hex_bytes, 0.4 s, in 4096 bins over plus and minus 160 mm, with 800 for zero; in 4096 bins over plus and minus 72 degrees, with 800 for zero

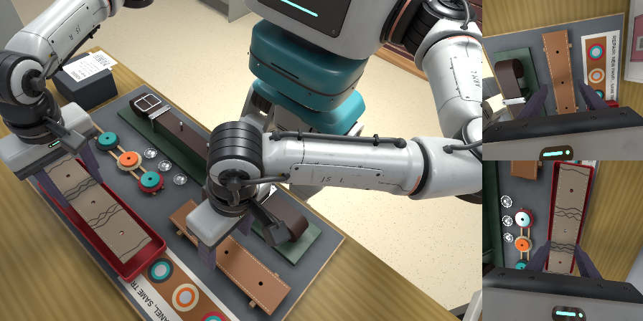R -267 528 320, 0 100 1, -66 1 -75, 60. L 13 541 222, 0 100 0, -68 0 -74, 78. Base. Camera 602, 6 79 60, 100 -7 0

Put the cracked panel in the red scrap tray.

7FC80089E7FC80C7F29578017FF8AE800800800640800800800
